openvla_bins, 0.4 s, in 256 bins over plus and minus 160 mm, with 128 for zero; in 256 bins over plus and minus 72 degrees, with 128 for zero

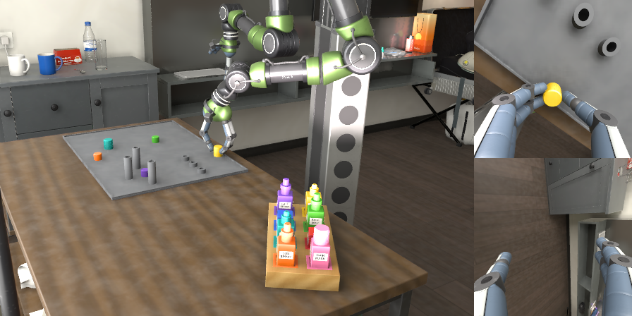R -73 -395 2180, -34 52 78, -39 -84 39, 126, tips 0 -75 146, 12 74 147, -12 74 147. L -58 -33 1585, 0 94 35, -91 -14 38, 22, tips 0 21 146, 12 -18 147, -12 -18 147. Base. Camera 574, 2 -93 -36

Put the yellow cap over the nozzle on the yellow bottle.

128 128 128 128 128 128 255 128 128 128 128 128 128 128 128 128 128 112 122 128 128 128 10 128 125 127 128 131 127 128 131 127 128 128 128
